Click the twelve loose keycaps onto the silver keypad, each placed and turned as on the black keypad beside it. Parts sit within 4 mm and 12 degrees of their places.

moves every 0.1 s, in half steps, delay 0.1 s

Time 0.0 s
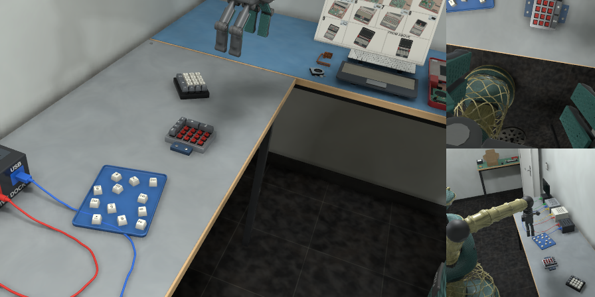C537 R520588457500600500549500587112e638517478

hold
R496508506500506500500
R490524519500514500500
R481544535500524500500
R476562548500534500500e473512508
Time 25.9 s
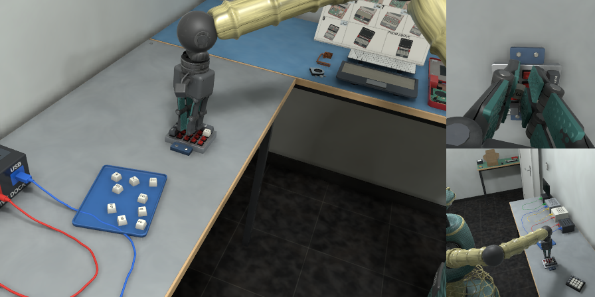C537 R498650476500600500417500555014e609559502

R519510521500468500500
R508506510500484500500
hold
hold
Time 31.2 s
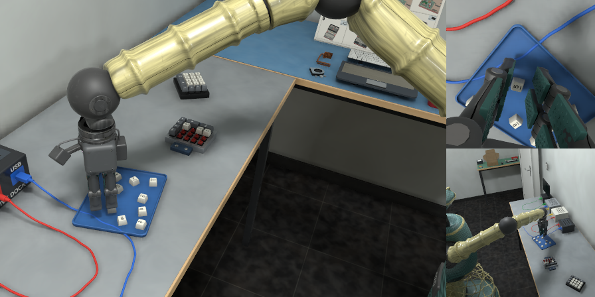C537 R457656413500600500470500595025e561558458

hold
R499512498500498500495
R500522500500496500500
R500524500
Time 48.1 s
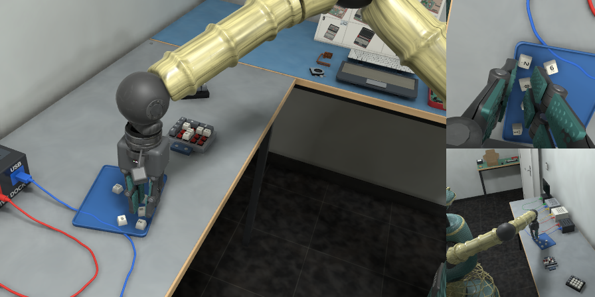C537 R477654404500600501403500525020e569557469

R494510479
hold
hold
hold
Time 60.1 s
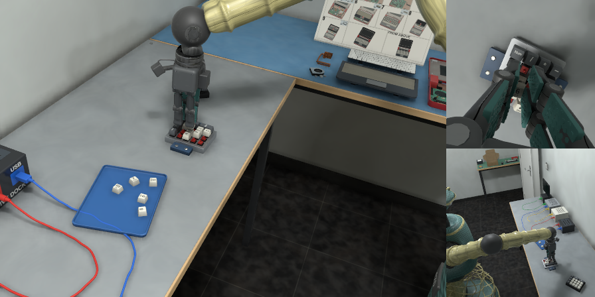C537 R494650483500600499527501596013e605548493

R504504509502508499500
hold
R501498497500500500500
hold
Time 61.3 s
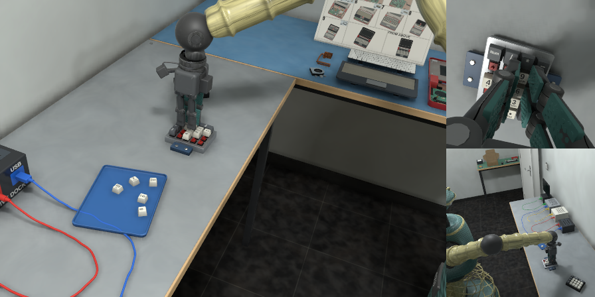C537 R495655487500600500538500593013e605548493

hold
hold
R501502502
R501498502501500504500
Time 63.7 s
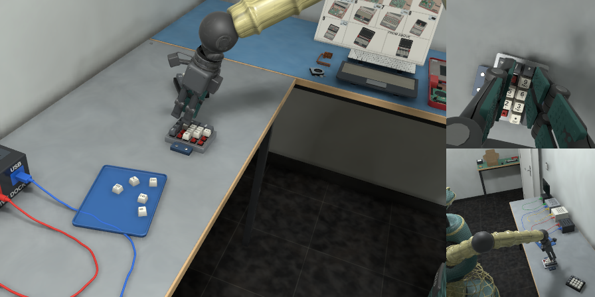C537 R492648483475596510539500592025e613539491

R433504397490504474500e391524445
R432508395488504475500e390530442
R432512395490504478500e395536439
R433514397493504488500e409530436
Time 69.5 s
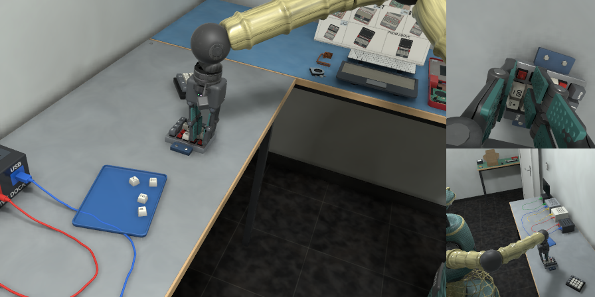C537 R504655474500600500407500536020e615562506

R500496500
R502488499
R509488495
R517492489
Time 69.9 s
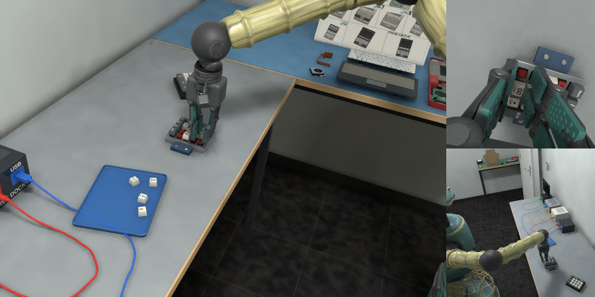C537 R505654474500600500407500537020e615562506

R517500489
R510510494
R504524499
R504538499
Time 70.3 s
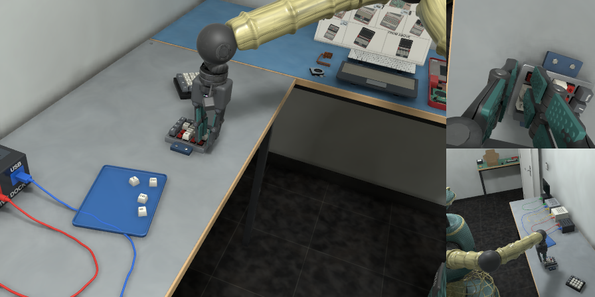C537 R508655472500600500407499537020e617561507

R505536496
R507536495
hold
hold
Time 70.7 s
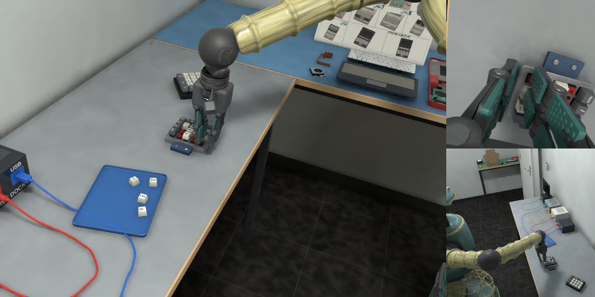C537 R508656472498600503407497536020e617560506

R502498499e500512504
R497468499e504500500
R489458483494496496500
R482468460497490499500
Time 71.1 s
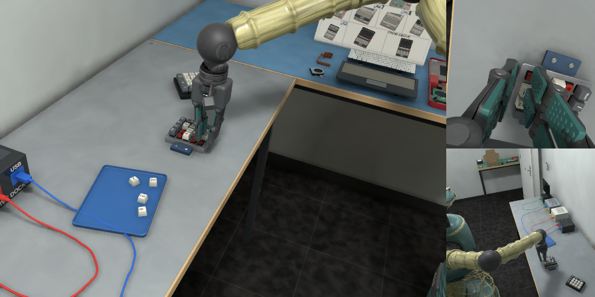C537 R507651471500600500406499535020e617560506

R470488432499482498500
R459496415499476498500e437496470
R451500401500472500500e429500465
R450502393498470501500e423500457
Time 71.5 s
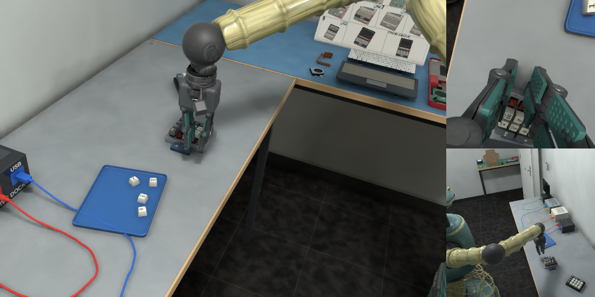C537 R500650457501600500402500522020e608558501

R450504391498470501500e421500451
R450508391500470500500e421504449
R448510392501470502500e419508445
R450514393501470502500e423512444
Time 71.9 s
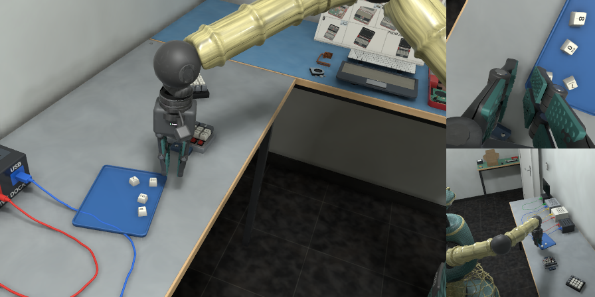C537 R489651433501600500400501499020e591558491

R455512404498474501500e432514447
R463516420498478501500e444516455
R471514442499484503500e459512466
R482514460501490502500e472512478
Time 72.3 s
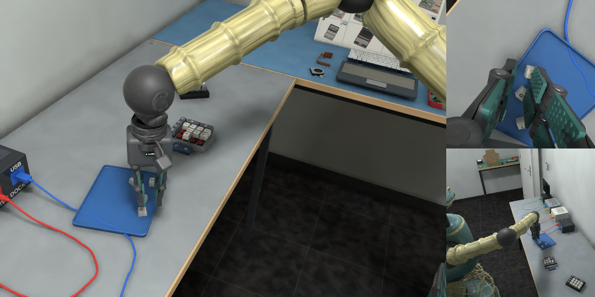C537 R479654413500600500402500480020e575561479

R493508481500494500500e486508491
R498504494498498501500
hold
hold
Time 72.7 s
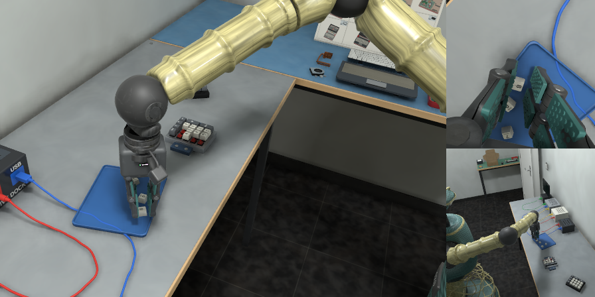C537 R478656410500600500403500477020e571563476

R500512500
R501522502500502500500
R501522502
R500516500
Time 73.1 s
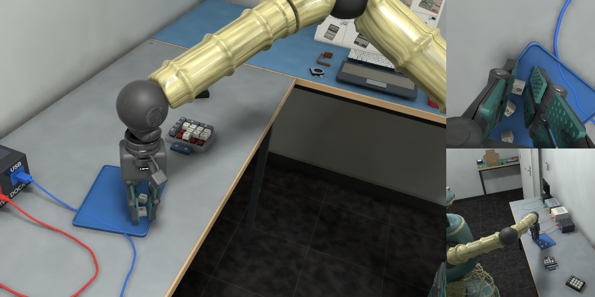C537 R478659410500600500403500478020e571564476

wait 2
R500500500
hold
R500500500500500500490
hold
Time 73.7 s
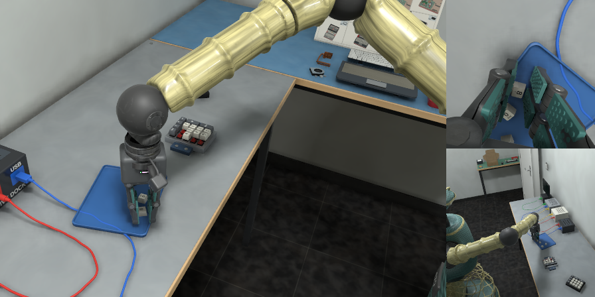C537 R478660410500600500403500478020e570564476

hold
hold
R502498499
R502482499
R501468504
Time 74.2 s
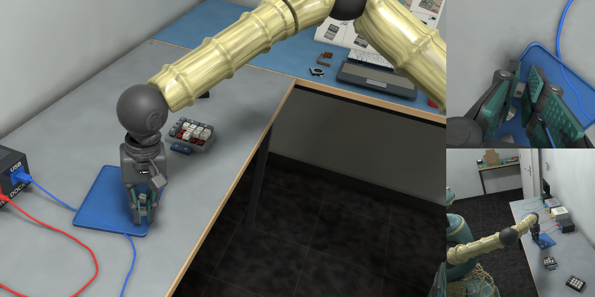C537 R478660410500600500403500478013e571564476

R503466520500506500500e517488511
R508472542500512500500e526492522
R512476570500516500500e540492536
R517476594500522500500e551490545
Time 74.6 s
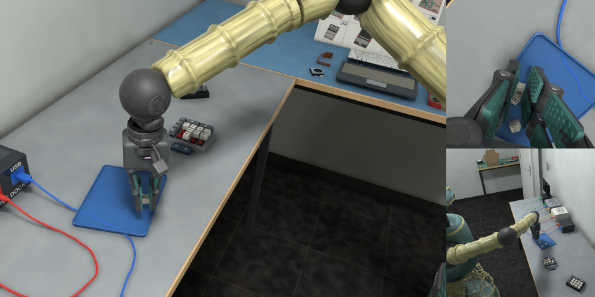C537 R479654414500600500402500482013e575561478

R521480610500528500500e557492547
R523484615502530499500e559496548
R522490620501530497500e558500546
R522496620502528499500e557502542
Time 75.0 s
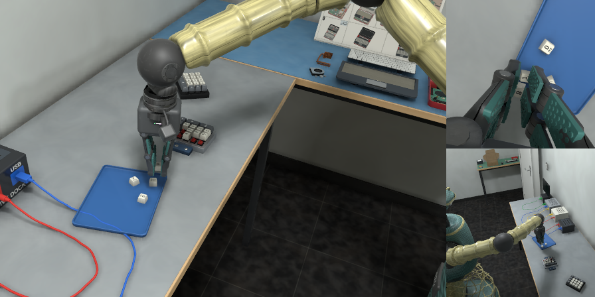C537 R483649437500600500400500502013e587560489

R522500620502530499500e556506541
R523502615500530500500e551508538
R520504604500526500500e544508532
R517508588502522499500e533508524
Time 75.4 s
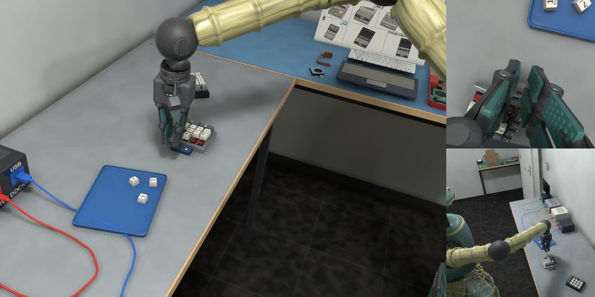C537 R489649466500600499404500526013e602562500

R512512564502516499500e521510516
R507510540502510499500e512508510
R503506518
hold
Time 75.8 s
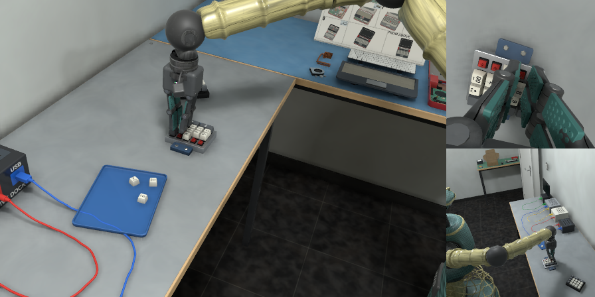C537 R491651478500600500407500536013e605564502

R499500498
hold
R502500499
R502508499500502500500
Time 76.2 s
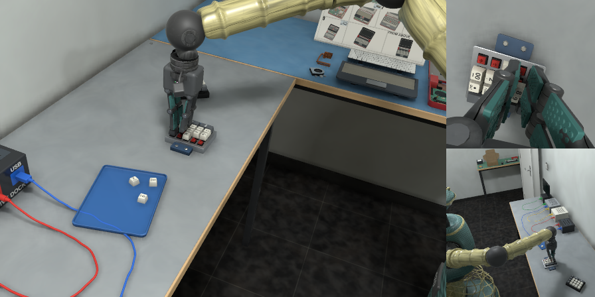C537 R491652479500600500407500536013e605564503

R500516500500504500500
R500518500
R499514498
R499506498
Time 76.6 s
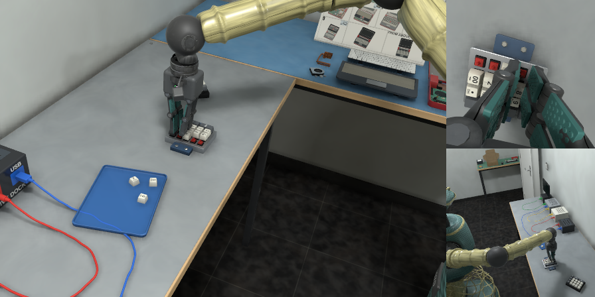C537 R491655479500600500408500538013e604565503

hold
hold
R499500498500500500512
hold
hold
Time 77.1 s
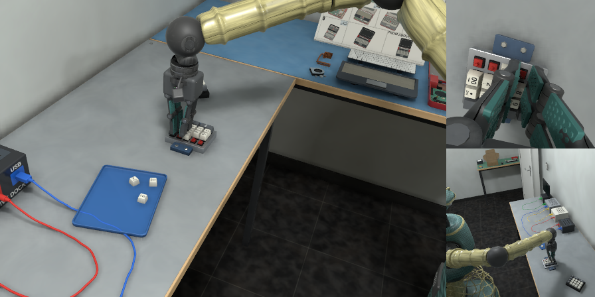C537 R491655479500600500408500538017e604565503

R500502500
R500498500
R498494501
R491490504
R477492507
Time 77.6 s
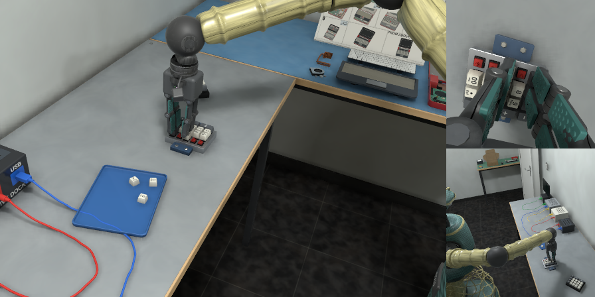C537 R491654479500600500408500538025e604564502

R476502505
R488514502
R496524501
R496534501e491522505
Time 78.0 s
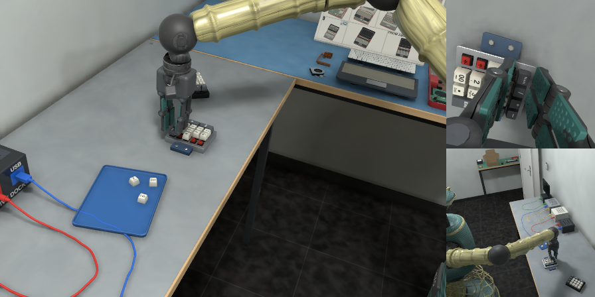C537 R487655480500600500407500538025e601565501

R494538500
R494540500
hold
R496538501497500503500
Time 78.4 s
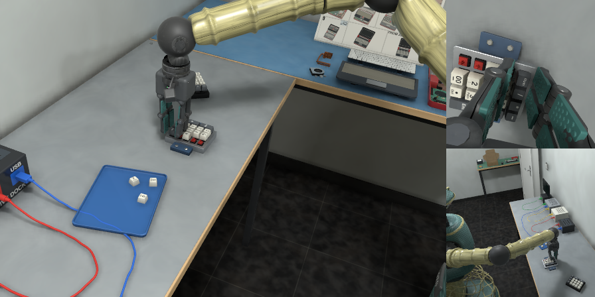C537 R487656480502600501408501538026e599567501

hold
R498518501
R500484500
R496462491498502505500
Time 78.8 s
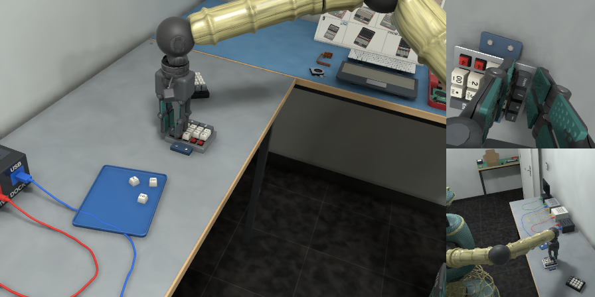C537 R487656480503600501408502538026e599566501

R492460473500506504500e502482493
R481478450499512503500e483486483
R468494429499516503500e463488471
R460500413501520502500e450486459
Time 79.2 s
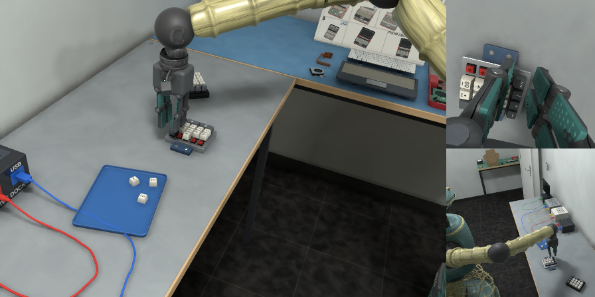C537 R484650473500600500410500544025e596562497

R458502402500522500500e441486452
R456504397500524500500e437488447
R457510399500524500500e438492445
R460516406500522500500e442496445
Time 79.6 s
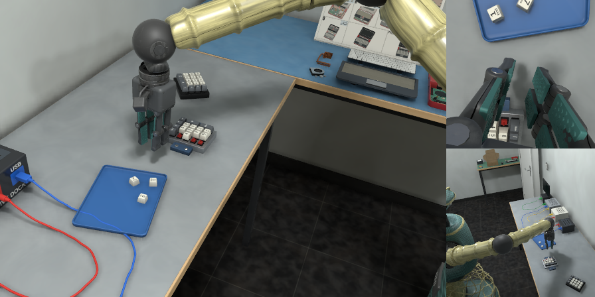C537 R474650452500600500419500559025e583560485

R463516416500520500500e448500449
R472516433498516501500
R480518454498510501500
R489514476500506500500
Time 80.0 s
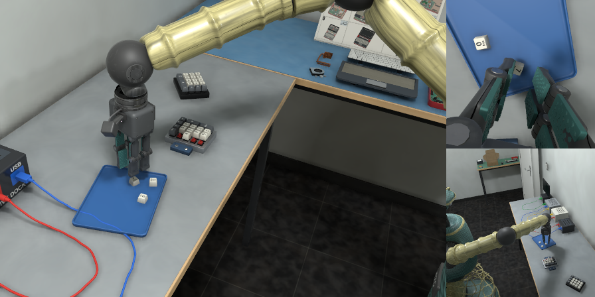C537 R467654435500600500428500569025e573560476

R496506491
hold
hold
hold
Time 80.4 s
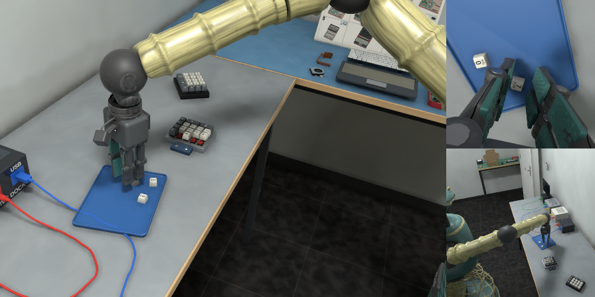C537 R466656433501600500429500571025e572560475

R499512498501502502495
R499524498
R499524498
R500516500
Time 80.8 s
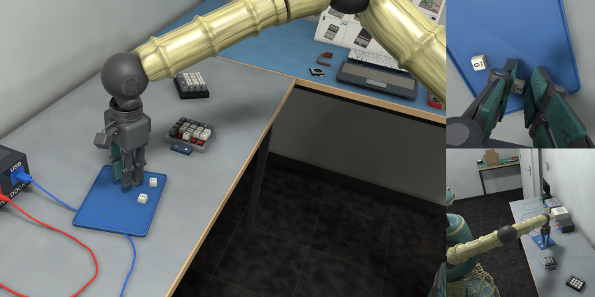C537 R466658433500600500430500571020e572561475

R502508499
hold
hold
hold
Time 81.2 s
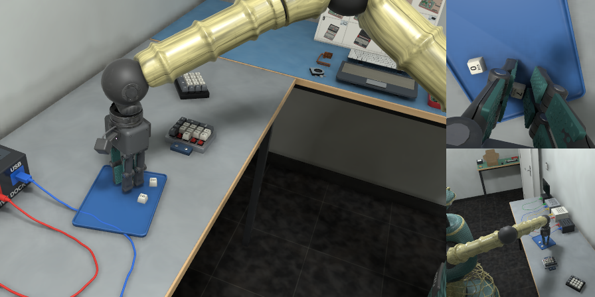C537 R466660433500600500430500571020e571561475

R500500500500500500490
hold
hold
hold
R500490500500500500496
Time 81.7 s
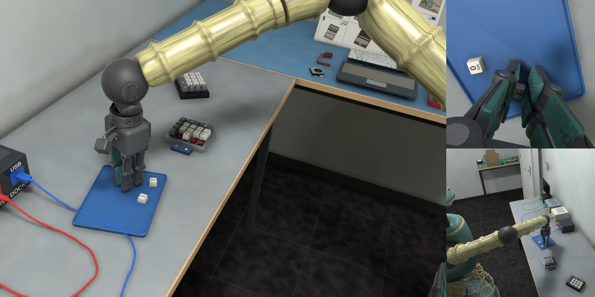C537 R466660433500600500430500571014e571561475

R500474500500500500505e506496504
R505464507500498500500
R512466521500494500500
R523470543500488500500
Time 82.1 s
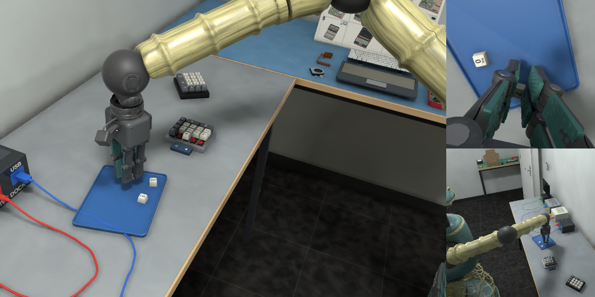C537 R467655434500600500429500570014e573560476

R534472562499482498500
R542478576499478498500e557500553
R546482585500476500500e562508560
R548490586500476500500e563508557
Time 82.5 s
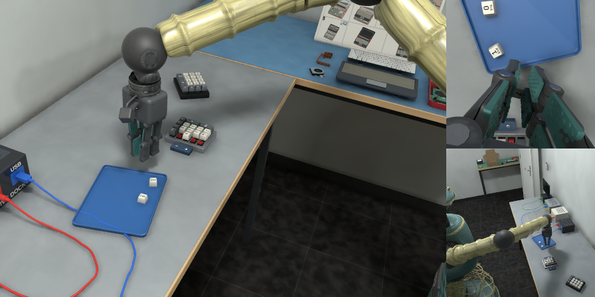C537 R475650449500600500420500560014e582558484

R551496588500474500500e563508553
R547502583500476500500e559512548
R541506572501480497500e549516539
R530510557501484497500
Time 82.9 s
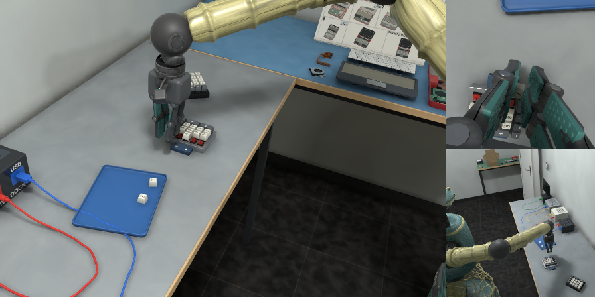C537 R485649467499600499410500544014e596560496

R521512537500488500500
R512510521500492500500
hold
R500500500502500499500
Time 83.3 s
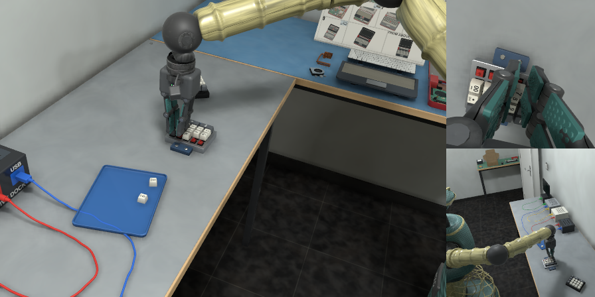C537 R489651475500600499407500536014e603563501

hold
hold
hold
R500512500500502500500
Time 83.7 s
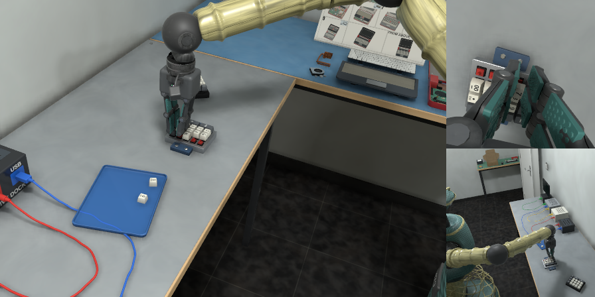C537 R489651475500600500407500537014e602563501

R500520500
R499520498500502500500
R497512499
R500506500
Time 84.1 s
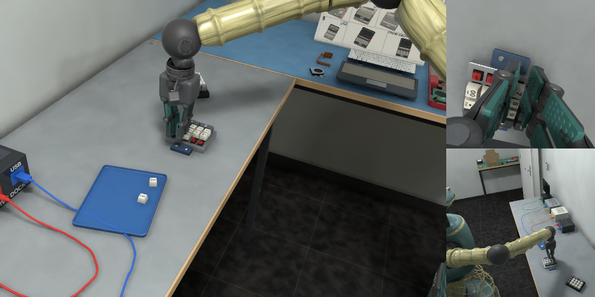C537 R489655475500600500408500538014e601564501

hold
hold
R500502500500500500511
hold
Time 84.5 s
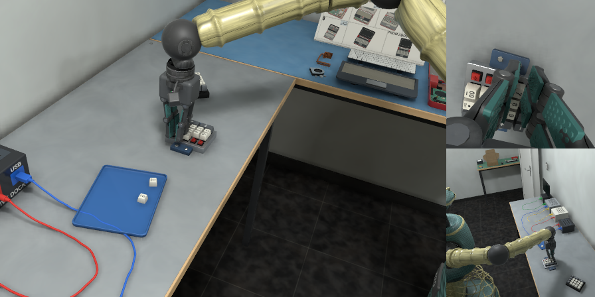C537 R489655475500600500407500538014e602564501

hold
hold
R500500500
R502494499
R509492496
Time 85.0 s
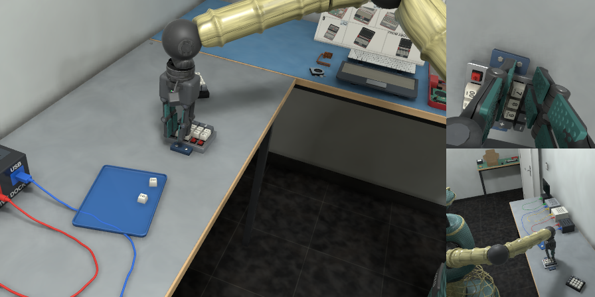C537 R489655475500600500407500538024e602564501

R522492490e519498510
R523500487
R512512493
R504526499
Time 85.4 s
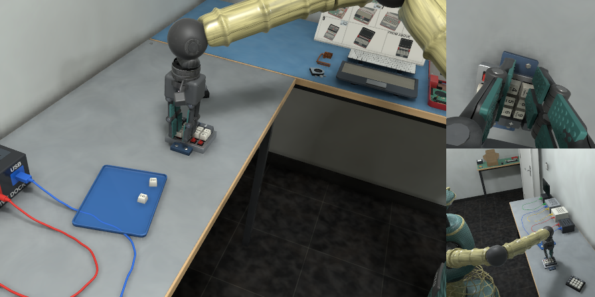C537 R493654473500600500407500538025e605563502

R505538496
R507540495
R505540496497500497500
hold
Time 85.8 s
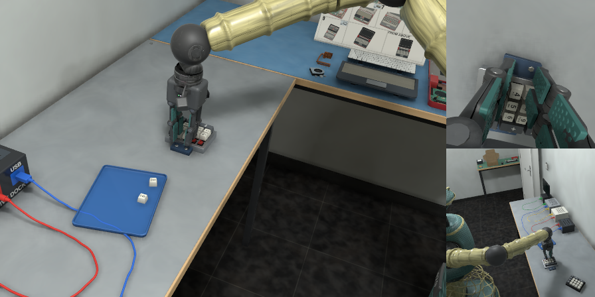C537 R493656473498600502408497538026e605563502

hold
hold
R504502499
R501470497e503498501
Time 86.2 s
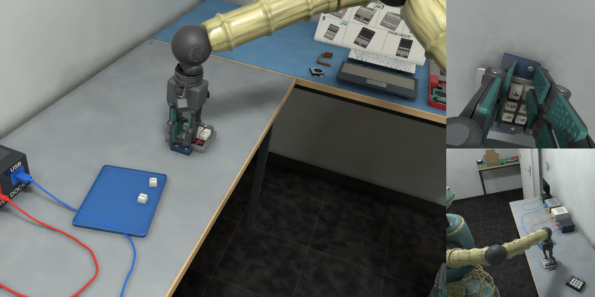C537 R493656473497600503408496538026e605563502

R493460481494500496500e494496496
R486468458497498499500
R475488430499496498500
R467496408499494498500e447490462
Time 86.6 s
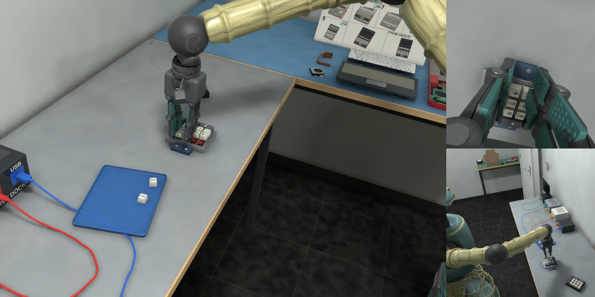C537 R492650469500600500407500537025e603561500

R463500392500492500500e439494457
R461504387498492501500e435494452
R460508385498494501500e432496447
R461512388500494500500e434500444
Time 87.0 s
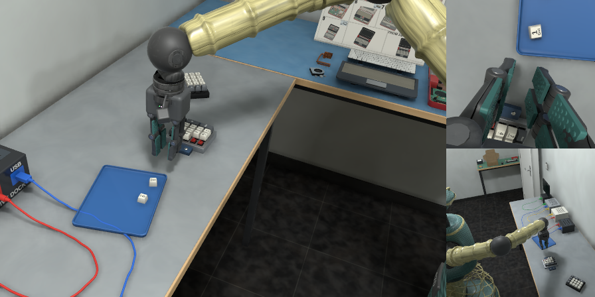C537 R484650447500600500405500533025e590559491

R465514398500494500500e439504448
R471514413498494501500e449504455
R480518437e462508468
R487518460501498502500e475508480
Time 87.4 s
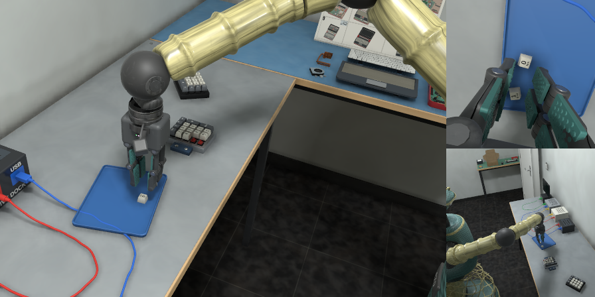C537 R476653425501600500404501528025e577559479

R495510481e488504490
Re497500497
hold
hold
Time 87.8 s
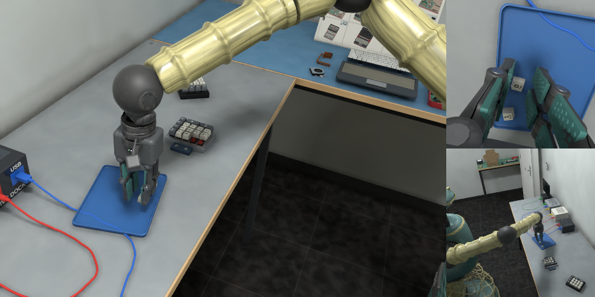C537 R475656419500600501404500527025e573560476

hold
hold
R500512500500498500495
R498524501
